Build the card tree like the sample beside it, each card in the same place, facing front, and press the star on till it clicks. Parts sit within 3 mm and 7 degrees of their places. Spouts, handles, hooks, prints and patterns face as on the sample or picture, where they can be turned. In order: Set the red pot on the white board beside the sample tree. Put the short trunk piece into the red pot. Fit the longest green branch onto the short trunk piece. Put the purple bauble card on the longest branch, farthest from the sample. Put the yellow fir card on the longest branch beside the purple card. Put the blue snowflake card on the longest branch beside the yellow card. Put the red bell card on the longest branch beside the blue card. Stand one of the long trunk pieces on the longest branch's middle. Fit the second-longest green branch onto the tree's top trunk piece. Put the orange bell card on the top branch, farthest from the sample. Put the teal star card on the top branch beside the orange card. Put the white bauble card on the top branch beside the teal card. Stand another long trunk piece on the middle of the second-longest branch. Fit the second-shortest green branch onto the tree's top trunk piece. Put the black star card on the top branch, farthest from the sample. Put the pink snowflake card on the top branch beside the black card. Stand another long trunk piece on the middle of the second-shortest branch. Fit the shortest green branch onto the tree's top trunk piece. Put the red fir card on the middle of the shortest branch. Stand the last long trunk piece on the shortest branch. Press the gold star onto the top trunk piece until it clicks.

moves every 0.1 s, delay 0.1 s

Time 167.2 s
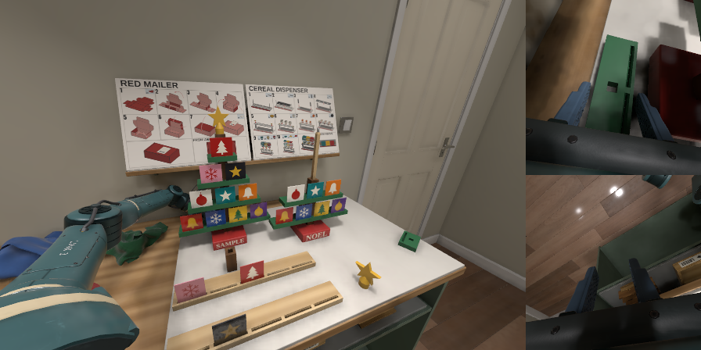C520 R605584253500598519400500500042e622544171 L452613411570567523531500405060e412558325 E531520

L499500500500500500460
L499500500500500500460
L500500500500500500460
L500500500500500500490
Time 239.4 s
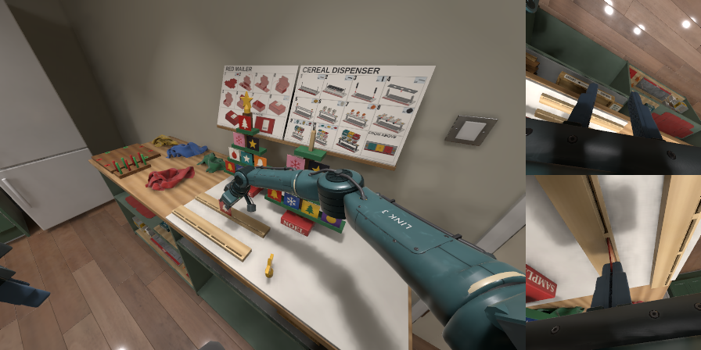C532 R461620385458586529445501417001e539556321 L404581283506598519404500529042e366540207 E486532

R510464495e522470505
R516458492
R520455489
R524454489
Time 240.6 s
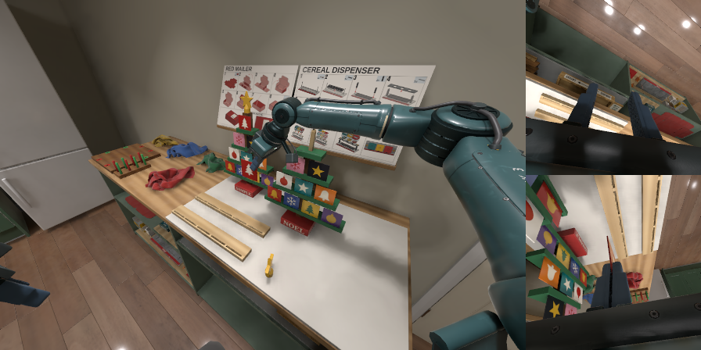C532 R494565373458586529444501417001e580523316 L404581283506598519404500529042e366540207 E486532

R535460494499501500500e524486485
R536461495e522487485
R536462496e521490485
R539465498e520493486
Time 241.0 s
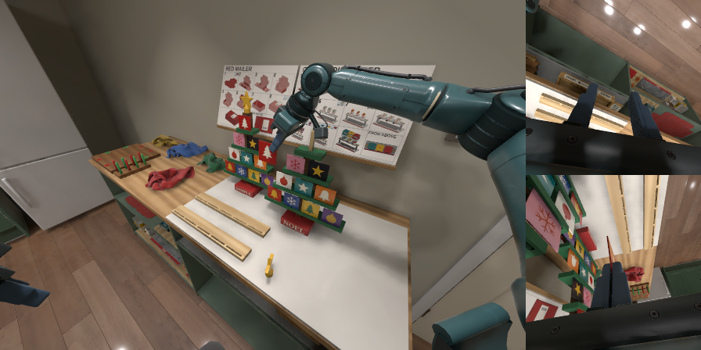C532 R509549371458586529443500418001e590518310 L404581283506598519404500529042e366540207 E486532

R542470499e520496486
R546482501e522503486
R548493503e521505487
R544502505499500500500
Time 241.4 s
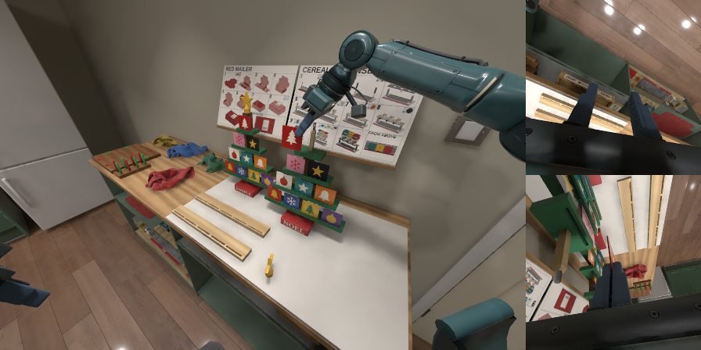C532 R528540371459586529443500418001e599518304 L404581283506598519404500529042e366540207 E486532

R536506504
R521506503
hold
hold
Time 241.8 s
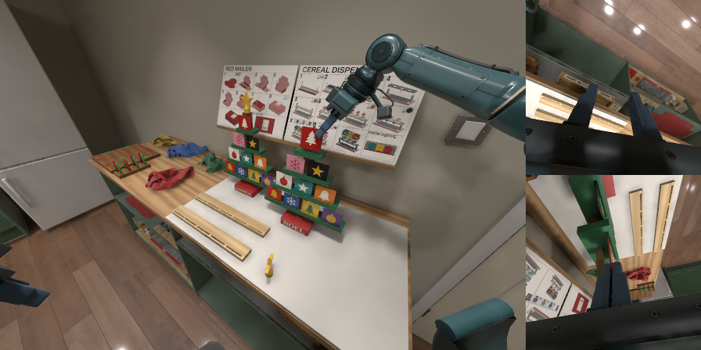C532 R538542373458586528443500417001e604521301 L404581283506598519404500529042e366540207 E486532

R499500500500501499500
hold
R500500500500500500500
hold
hold
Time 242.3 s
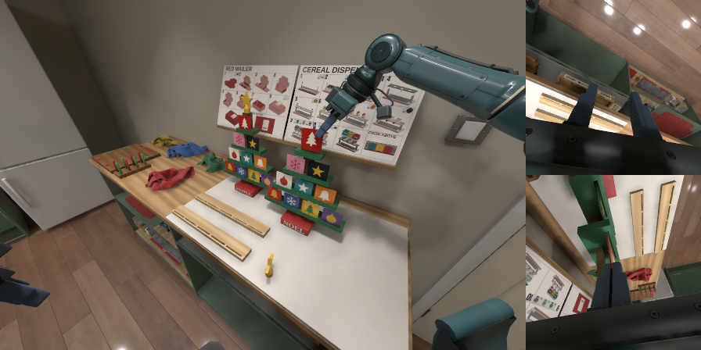C532 R538542373459587528443500418001e604521301 L404581283506598519404500529042e366540207 E486532

R499502501501499502500
R498505502502498503500
R498507502502499503500
R499508501
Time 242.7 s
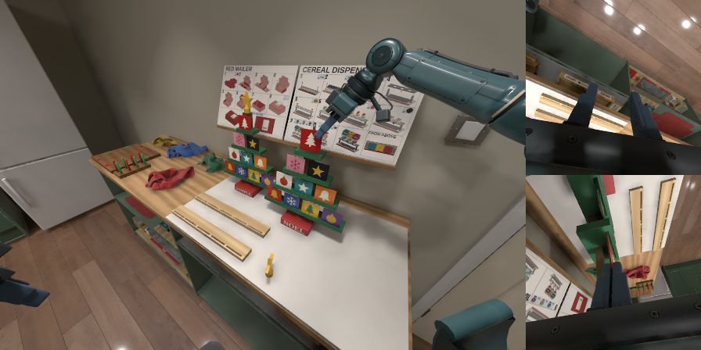C532 R537543373456585529444500417001e605523301 L404581283506598519404500529042e366540207 E486532

R500509501
R500509500
hold
R500502500
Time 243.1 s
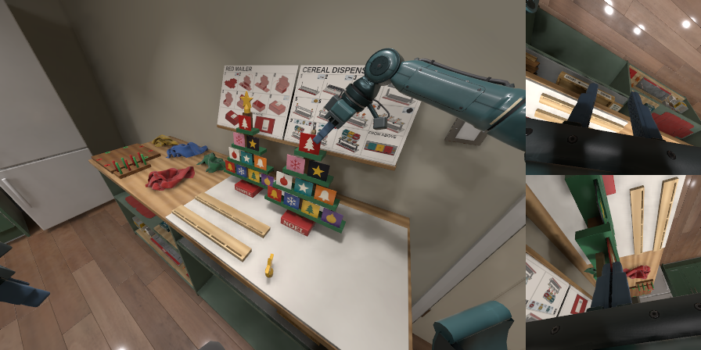C532 R537547373455584530444500417001e606524301 L404581283506598519404500529042e366540207 E486532

hold
hold
R500500500500500500517
hold
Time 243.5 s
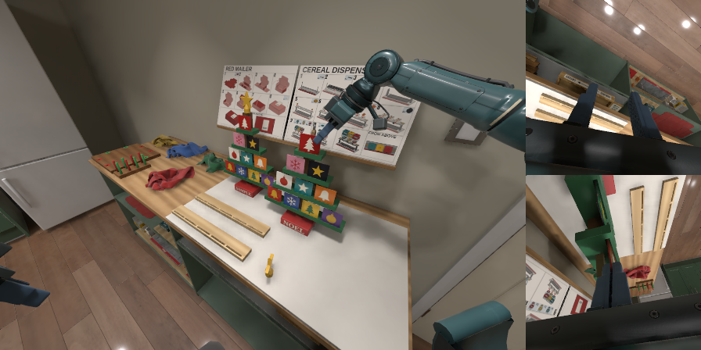C532 R537547373455584530444500417003e606524301 L404581283506598519404500529042e366540207 E486532

hold
hold
R500495500
R500483500
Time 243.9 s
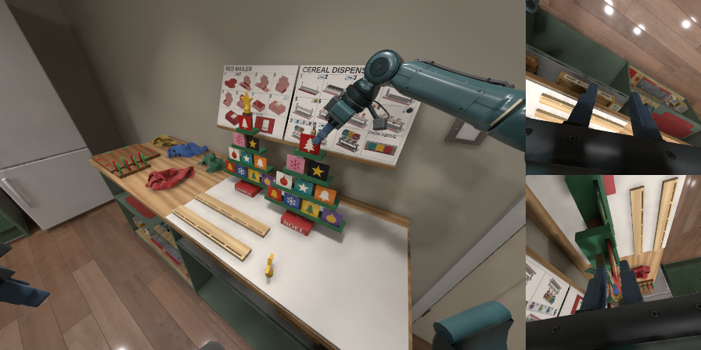C532 R537546373455584530444500417018e605524301 L404581283506598519404500529042e366540207 E486532

R501474500500500500540
R503477499
R508490498501500501500
R518513495503501503500e519510485
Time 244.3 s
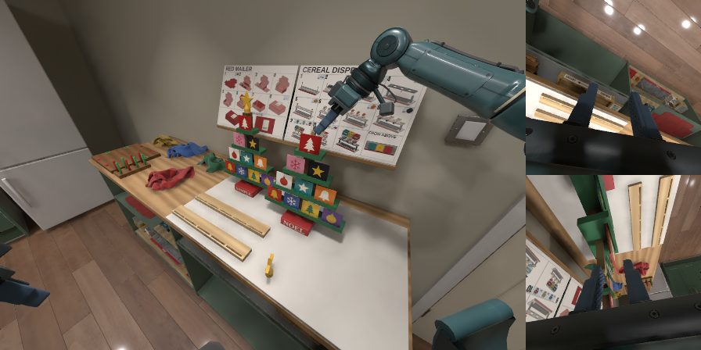C532 R538538373455584530444500417032e604521301 L404581283506598519404500529042e366540207 E486532

R527531493503502505500e530520475
R530540491503503505500
R530543492503503504500
R529545494503503504500
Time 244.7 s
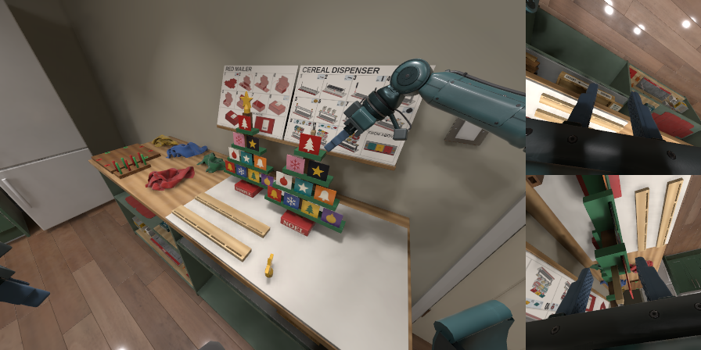C532 R551553370450579536441500419058e617531290 L404581283506598519404500529042e366540207 E486532

R529545498504504504500
R527546504504504504500
R524546510503504504500
R522548514503505504500
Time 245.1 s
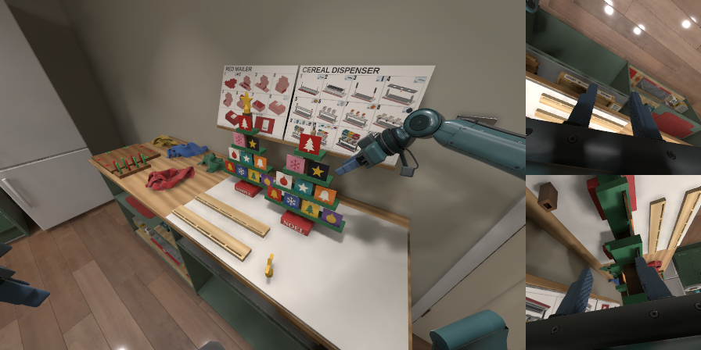C532 R562573372448574543437500422058e623540281 L404581283506598519404500529042e366540207 E486532

R521548515504505504500
R521548515504505504500
R520548516504505504500
R518547518504504504500
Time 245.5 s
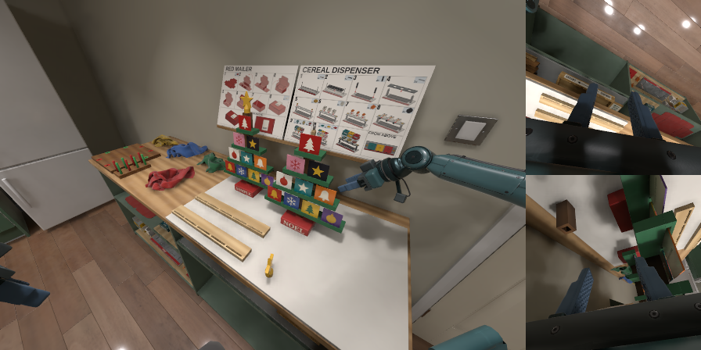C532 R570593379446568550431500427058e623544281 L404581283506598519404500529042e366540207 E486532

R517544523504504504500e491508518
R515540531505504503500
R513534535505504503500
R511530533504503503500e480529524
